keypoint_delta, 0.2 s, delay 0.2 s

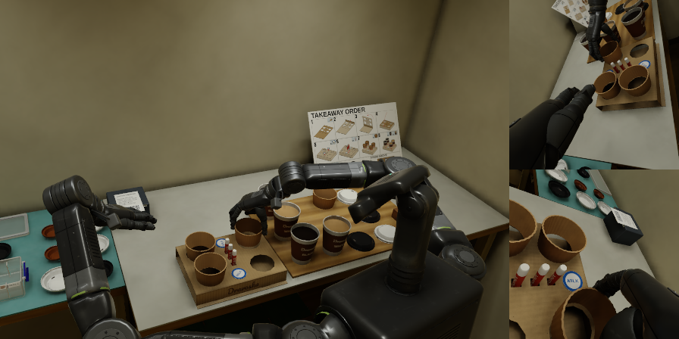R 45 838 1056, 0 100 1, -96 0 27, 80, tips 15 0 126, 24 96 126, 6 94 126, -10 43 56, -22 41 51. L -259 713 798, 0 100 0, -53 0 -85, 30, tips 56 -104 75, 26 -143 96, 4 -153 102, -18 -145 97, -40 -123 85. Base. Camera 933, 4 51 86, 100 -7 0

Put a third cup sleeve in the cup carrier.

R501509499485500505514500497t500507501i500498500m500496500r500499500l501499501 L500500500503500504498500497t500500500i500500500m500500500l500500500 B500500500
